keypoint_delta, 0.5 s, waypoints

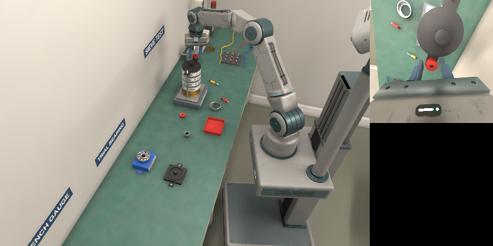R 50 891 1366, -1 100 0, -100 -1 -5, 39. Base. Camera 1927, 0 71 70, 100 1 0

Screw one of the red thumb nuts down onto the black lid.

R500500501457500509542501489 B500500500
